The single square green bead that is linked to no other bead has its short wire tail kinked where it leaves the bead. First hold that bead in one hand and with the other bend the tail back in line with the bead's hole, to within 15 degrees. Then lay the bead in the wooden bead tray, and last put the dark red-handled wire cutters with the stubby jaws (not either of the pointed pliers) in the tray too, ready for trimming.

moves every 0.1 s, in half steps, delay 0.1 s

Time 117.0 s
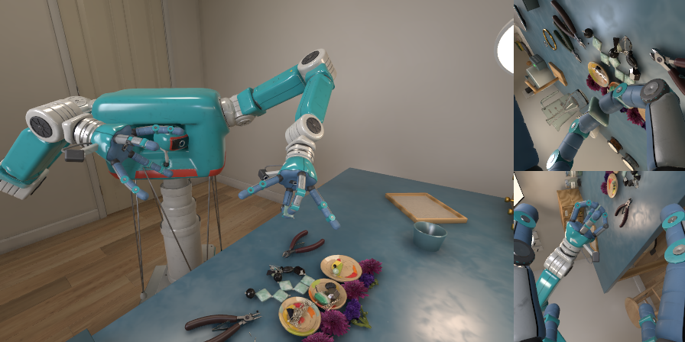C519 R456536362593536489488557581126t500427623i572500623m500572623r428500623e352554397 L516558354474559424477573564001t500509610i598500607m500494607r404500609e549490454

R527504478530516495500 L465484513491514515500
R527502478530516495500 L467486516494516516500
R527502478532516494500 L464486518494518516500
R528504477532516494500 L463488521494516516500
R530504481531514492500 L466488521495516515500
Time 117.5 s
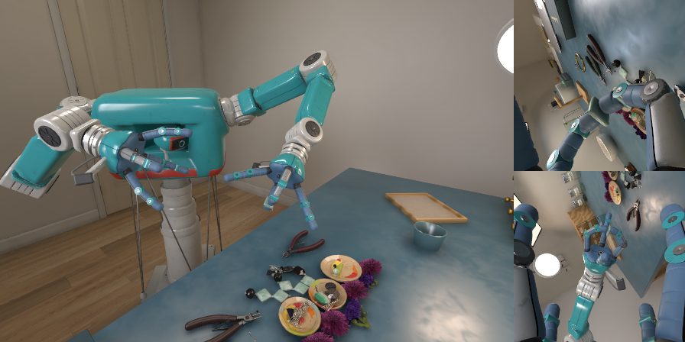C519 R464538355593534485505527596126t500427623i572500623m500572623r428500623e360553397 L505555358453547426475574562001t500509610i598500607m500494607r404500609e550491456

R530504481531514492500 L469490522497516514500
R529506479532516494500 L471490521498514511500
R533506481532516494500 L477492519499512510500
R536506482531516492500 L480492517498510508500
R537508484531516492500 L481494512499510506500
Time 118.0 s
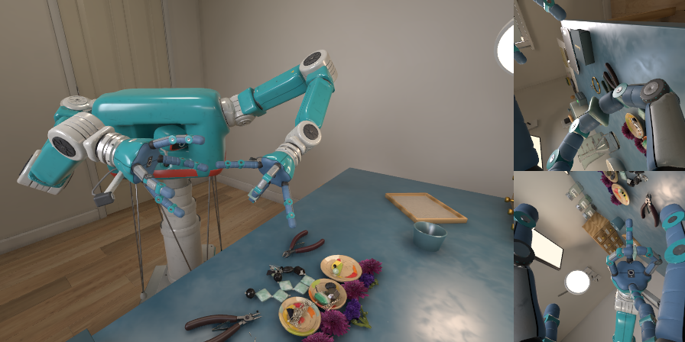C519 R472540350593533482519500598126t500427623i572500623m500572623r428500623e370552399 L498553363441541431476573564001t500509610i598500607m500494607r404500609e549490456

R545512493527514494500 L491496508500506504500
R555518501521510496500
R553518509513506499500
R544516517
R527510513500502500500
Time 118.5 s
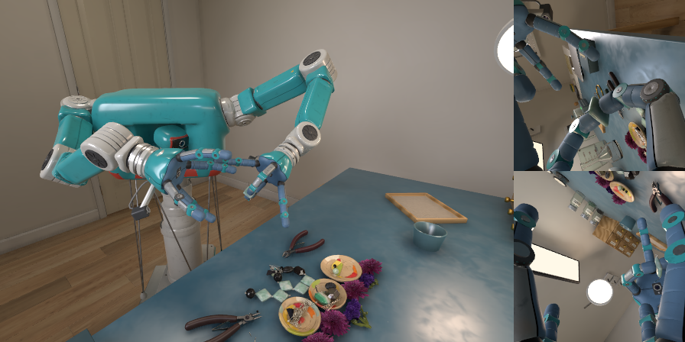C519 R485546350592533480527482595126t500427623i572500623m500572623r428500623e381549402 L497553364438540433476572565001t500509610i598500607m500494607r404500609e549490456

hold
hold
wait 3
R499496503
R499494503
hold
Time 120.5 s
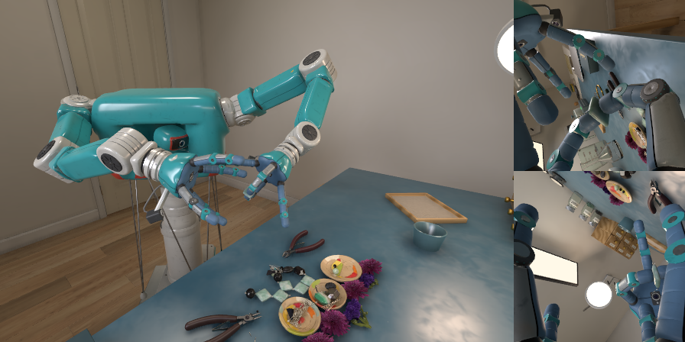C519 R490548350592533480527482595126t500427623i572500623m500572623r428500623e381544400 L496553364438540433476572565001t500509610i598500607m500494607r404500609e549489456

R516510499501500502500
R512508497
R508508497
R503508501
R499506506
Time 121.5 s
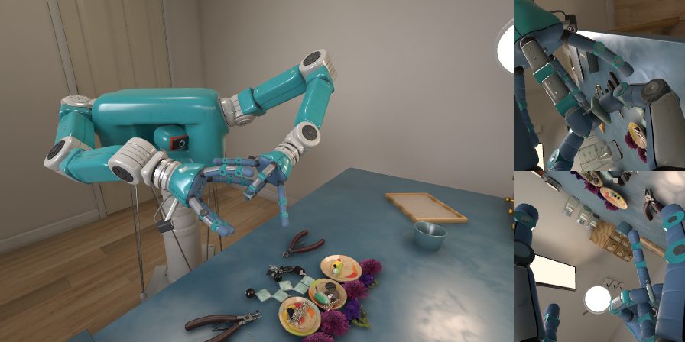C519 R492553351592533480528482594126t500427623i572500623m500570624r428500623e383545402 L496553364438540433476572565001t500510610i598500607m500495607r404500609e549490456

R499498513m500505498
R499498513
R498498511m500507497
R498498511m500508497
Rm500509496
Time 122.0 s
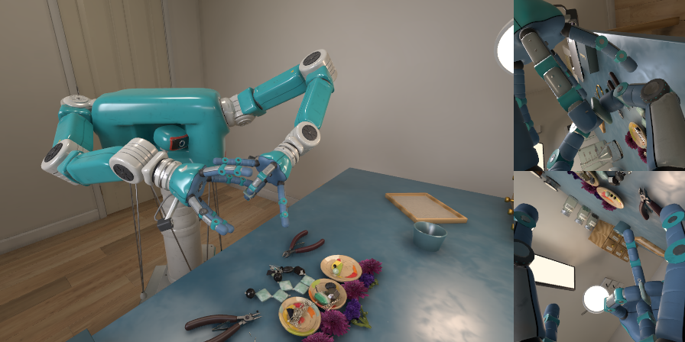C519 R491553353592533480528482594126t500427623i572500623m500569625r428500623e381547402 L496553364438540433476572565001t500510611i598500607m500495607r404500609e549490456

R499498503m500508496
hold
hold
R499492498m500498501
R498484494m500496502
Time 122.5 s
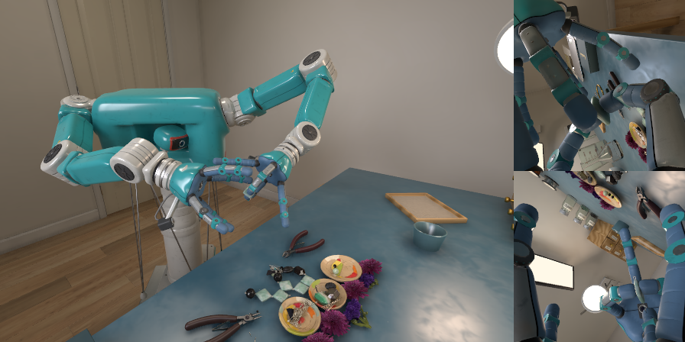C519 R491553353592533480527482594126t500427623i572500623m500578620r428500623e381547402 L497553364438540432476572565001t500509610i598500607m500495607r404500609e549489456

R495478492m500495503
R487478494
R487484499
hold
hold
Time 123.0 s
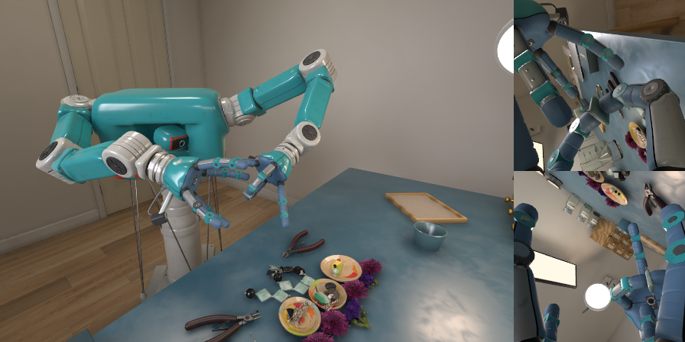C519 R489549352592533480527482594126t500427623i572500623m500573623r428500623e380545400 L496553364438540433476572565001t500509610i598500607m500495607r404500609e549489456

R498492501
R484476494
R465456489 L504498502499498498500
R444444493499500503500 L514500500501494494500
R428442503500500504500 L529502501504490491500
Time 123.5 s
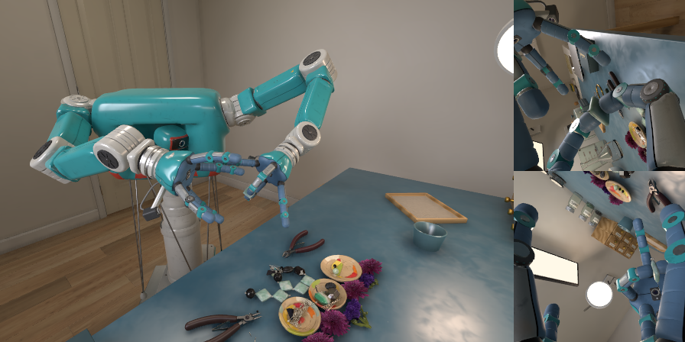C519 R482542350592534480528482594126t500427623i572500623m500573623r428500623e374543397 L498553364440541431476572565001t500509610i598500607m500495607r404500609e549490457

R419448514500500507500 L545504500505484485500
R413456524502500511500 L558508498506480480500
R412462533503498512500e415486483 L568510499508476479500
R411466535503498512500 L571510500508476476500
R418470535502500511500 L573510499508476476500
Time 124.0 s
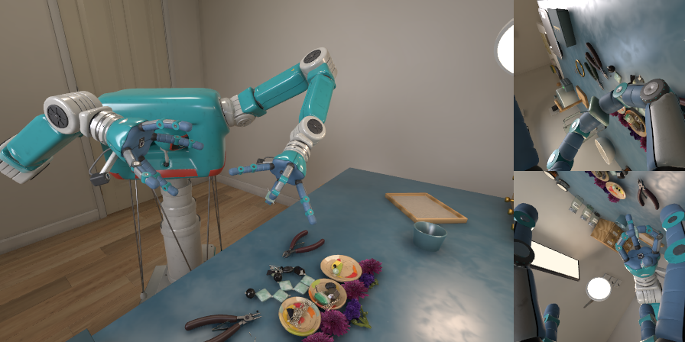C519 R459530357588543480529483594126t500427623i572500623m500573623r428500623e352540392 L515557363463555425477573565001t500509610i598500607m500495608r404500609e550487461

R428474532502500511500 L573508499508474476500
R442478525501498509500 L577506501509472477500
R458484520502498506500 L580502503509472477500
R476490511 L583496507509474477500
L589492512508472479500e490480506
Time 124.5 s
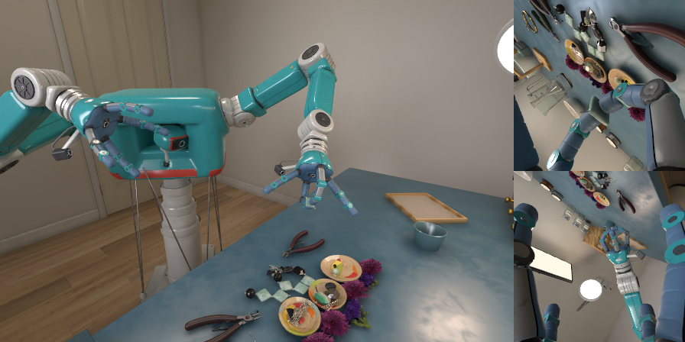C519 R444526362585549481530484594126t500427623i572500623m500573623r428500623e340537392 L537559363494566425476572565001t500509610i598500607m500495608r404500609e548483462

L592486517506472480500e492482510
L595482523507472481500
L595478527506470484500e496486517
L593478531506470487500e507498522
L595480537508470490500e507498522
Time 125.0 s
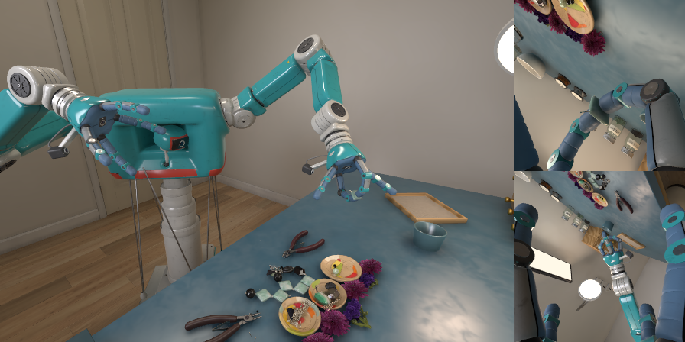C519 R444526362585549481530483594126t500427623i572500623m500573623r428500623e340537392 L561555368522569431471572563001t500509610i598500607m500495608r404500609e547479467

L593482538509470492500e513508525
R499498503 L591484542508470495500e515512524
L589488547510470496500
L588488548509472499500
L585492552508470502500
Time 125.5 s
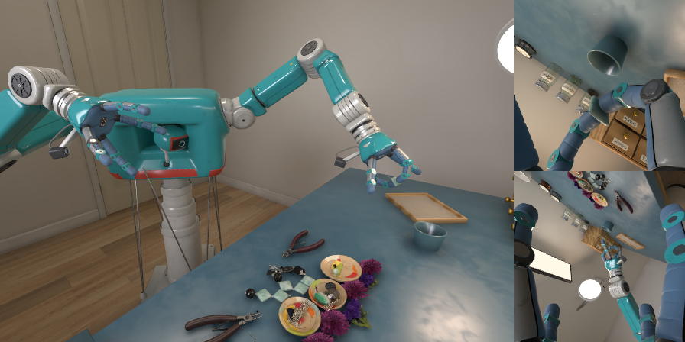C519 R445526363585549481530483594126t500427623i572500623m500573623r428500623e340537391 L586552380543572446458569559001t500509610i598500607m500495608r404500609e550480472

L586500557510468505500
L583506559513470509500
L577512562512470511500
L573518563510470515500
L565524561509472518500
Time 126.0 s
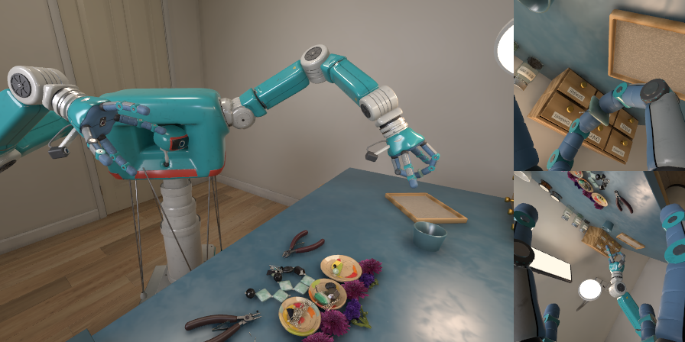C519 R445526363585549481530483594126t500427623i572500623m500573623r428500623e340537392 L611555398549582470434557549001t500509610i598500607m500495608r404500609e555487475

L556530559510474520500
L548534557510474522500
L542538554508474523500
L535542547507478522500
L526548540506482520500
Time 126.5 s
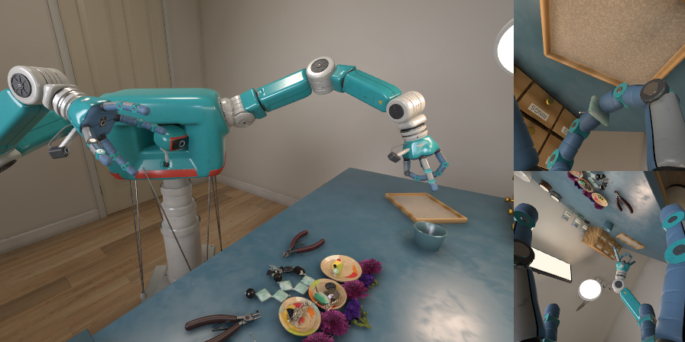C519 R444526363585549481530484594126t500427623i572500623m500573623r428500623e340537392 L623565412536592486415539536001t500509610i598500607m500495608r404500609e557495469

L514550526504490514500e495526458
L504544514502496506500e492514458
L500522504e492504472
L501504502e494500487
hold
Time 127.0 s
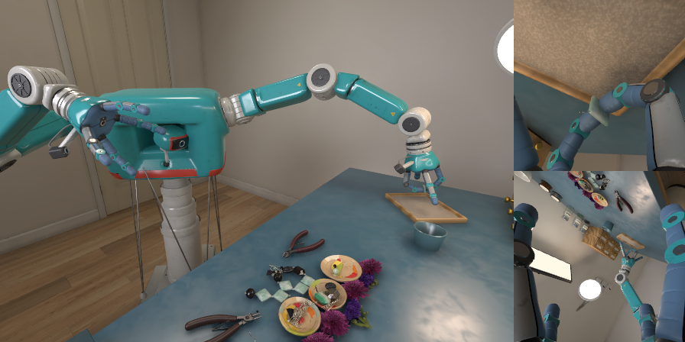C519 R444526362585549481530483594126t500427623i572500623m500573623r428500623e340537392 L626575416529595490410531532001t500509610i598500607m500495608r404500609e555498461

hold
L500508500497498492500
L499520498495498484500
L498522497496500486500
L499518498497502492500
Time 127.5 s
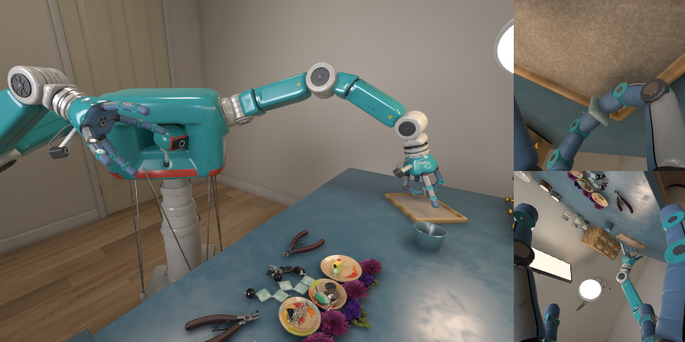C519 R445526363585549481530483594126t500427623i572500623m500573623r428500623e340537392 L626578416536593488412538530001t500509610i598500607m500495608r404500609e554497461

L498514501
L498510501499500498500
hold
Lt500491494
Lt500491493
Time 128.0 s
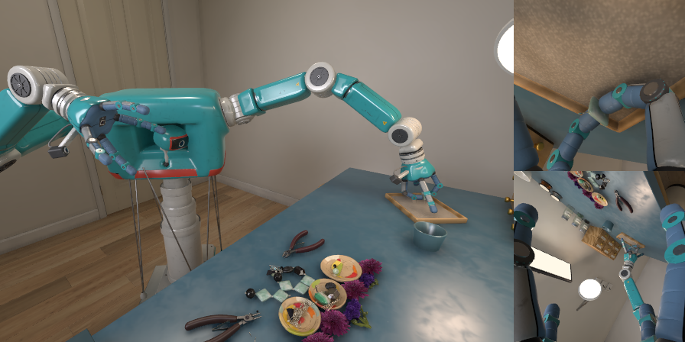C519 R444526363585549481530484594126t500427623i572500623m500573623r428500623e340537392 L626580415538591487414540530001t500509610i598500607m500494608r404500609e554497460

hold
hold
L501504502
L501500502500500500500t500493495
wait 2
Lt500494496m500514487
Lt500498499m500505496
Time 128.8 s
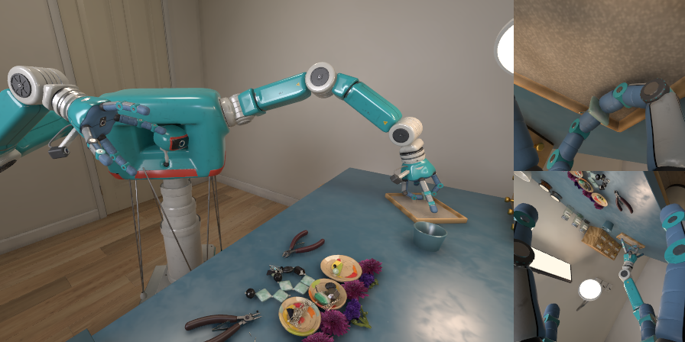C519 R444526363585549481530483594126t500427623i572500623m500573623r428500623e340537392 L626580415538592487414540530001t500509610i598500607m500495608r404500609e554497460

Lt500501500m500499500
Lt500502500m500498500
Lt500504500m500497500
Lt500505501m500496500
Lt500515503i499500501m500485502
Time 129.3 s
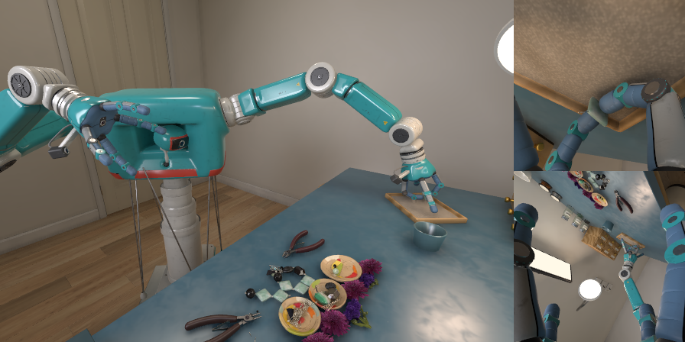C519 R444526363585549481530484594126t500427623i572500623m500573623r428500623e340537392 L626580415538592487414540530005t500510609i598500607m500492608r404500609e554497460

Lt500519504m500485502
Lt500520504m500489502
Lt500517504i499500501
Lt500515504
Lt500513503m500499501
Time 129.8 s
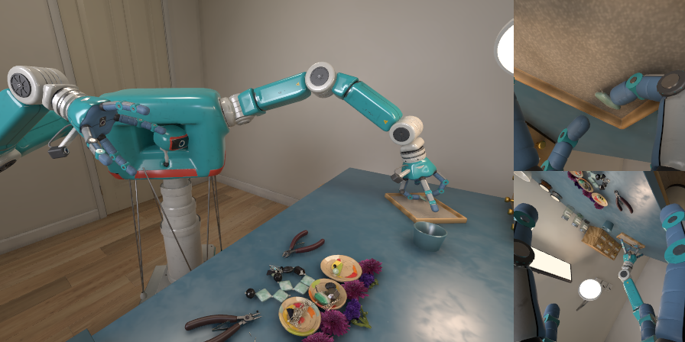C519 R444526363585549481530484594126t500427623i572500623m500573623r428500623e340537392 L626579415538592487414540530033t500524609i597500608m500477610r404500609e554497461

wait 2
Lt500510504
Lt500510505
Lt500509505
Lt500509505
L498510504t500509505
L498500504
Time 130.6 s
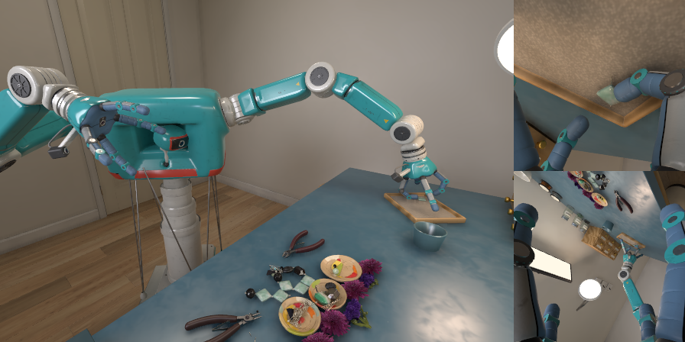C519 R444526363585549481530483594126t500427623i572500623m500573623r428500623e340537392 L626579415538592487413540530035t500526611i596500608m500477611r404500609e554497461

L498488504t500508505
L497470502t500505503
L493454497t500497500
L490450495t500492497
L488456496t500492497
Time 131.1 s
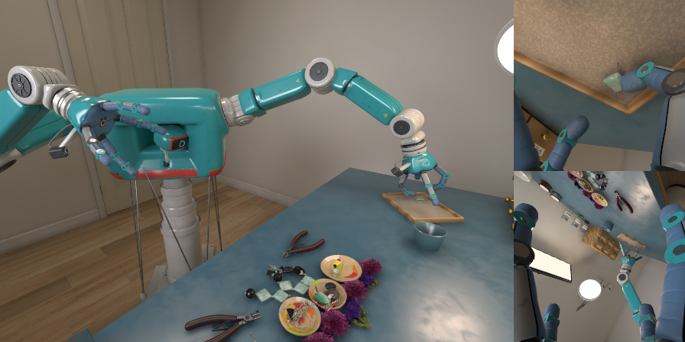C519 R444526363585549481530484594126t500427623i572500623m500573623r428500623e340537392 L625572415538592487414540530041t500531615i596500608m500477611r404500609e553491463

L491472496t500494497
hold
hold
hold
Lt500509504i496500503m500506502
Lt500523507i487500510m500491504r509500507
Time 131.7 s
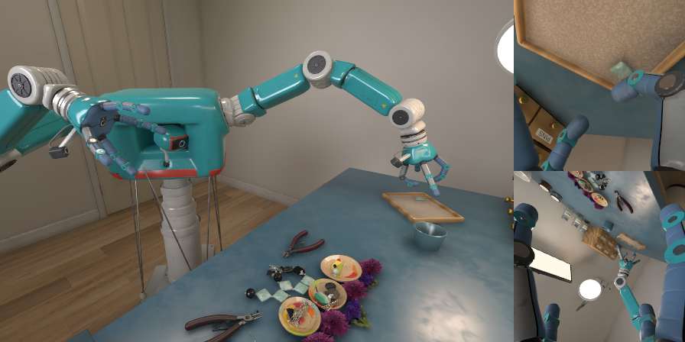C519 R444526363585549481530483594126t500427623i572500623m500573623r428500623e340537392 L623568414538592487414540530034t500525612i596500609m500478612r404500609e552489464

L501498502t500521507i487500510m500489504r510500508
Lt500515504i486500509m500487504r513500510
Lt500506502i491500505m500492503r514500509
Lt500503501m500494503r510500506
Lt500503502i495500502m500495503
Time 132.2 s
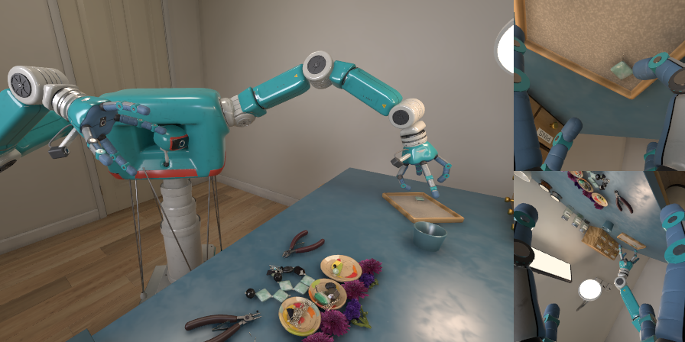C519 R445526363585549481530483594126t500427623i572500623m500573623r428500623e340537392 L623568414538592487414540530069t500547620i579500620m500465618r421500621e553489464

Lt500507503i495500502m500496503r503500501
Lt500508503i495500502m500496503r503500501
Li495500501m500495502r503500501
Li496500501m500495502r505500502
Li496500501m500495502r505500501
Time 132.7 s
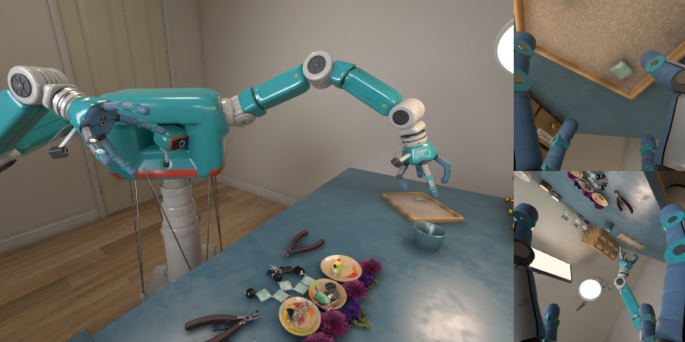C519 R445526363585549481530483594126t500427623i572500623m500573623r428500623e340537392 L623568414538592487414540530085t500556623i572500623m500458622r426500623e553489464

L496496500i495500501r505500501
L479490490497498507500r504500501
L459484476496496512500i496500500m500499500r506500501
L438478466494494516500i496500500r506500501
L425474460491494520500i496500500r505500501
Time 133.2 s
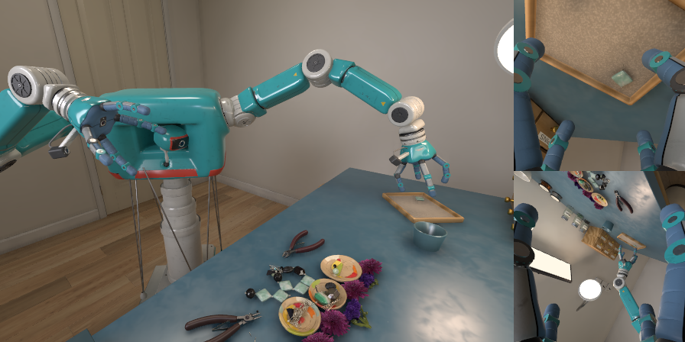C519 R445526363585549481530484594126t500427623i572500623m500573623r428500623e340537392 L617566410533593486411536528089t500556623i566500624m500454623r434500625e551486464

L418472457489492524500i495500500r505500500
L417472456489492524500i495500500r505500500
L414474455489492524500i495500500r505500500
L413476453489492524500i495500500r505500500e484480494
L413480453489492524500r505500500e491488496
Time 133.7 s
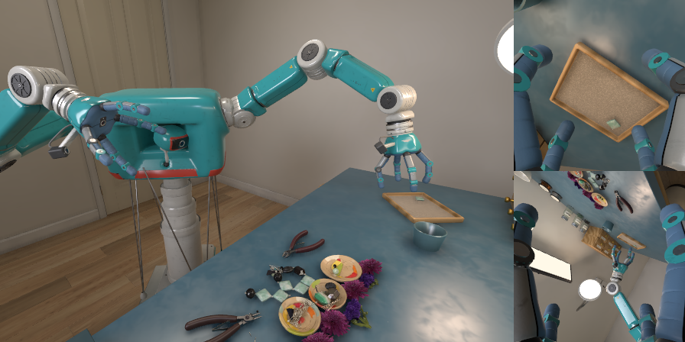C519 R445526363585549481530484594126t500427623i572500623m500573623r428500623e340537392 L591559396512597477403516518089t500556623i558500624m500454623r442500625e547480464

L413482453490492525500r505500500e499498503
L414486455490492525500r505500499
L414488455489492524500r504500499
L413492453489494524500r504500499
L412496452489494524500r505500499
